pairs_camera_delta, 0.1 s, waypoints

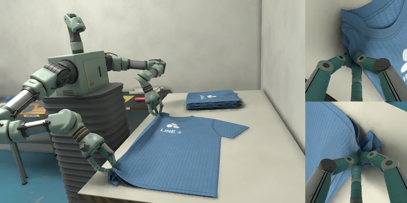R -144 239 800, 71 70 -3, -62 65 44, 5, tips 0 -4 146, 10 8 147, -12 8 145. L 41 74 1310, 42 90 14, 84 -33 -42, 5, tips 0 2 147, 3 -14 148, -14 -6 141. Base. Camera 471, -12 -96 -27

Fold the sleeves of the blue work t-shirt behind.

R: position x=-18 y=+8 z=+9 rotation rx=+1.0 ry=-1.0 rz=+3.3 grip=+17 thumb thumb_x=+0 thumb_y=+24 thumb_z=-16 index index_x=-30 index_y=-20 index_z=-24 middle middle_x=+26 middle_y=-15 middle_z=-19 | L: position x=-19 y=+9 z=+11 rotation rx=+0.7 ry=-1.1 rz=+2.2 grip=+15 thumb thumb_x=+0 thumb_y=-25 thumb_z=-17 index index_x=-28 index_y=+29 index_z=-28 middle middle_x=+15 middle_y=+7 middle_z=-9 | base forward=+0 left=+0 turn_left=+0.0
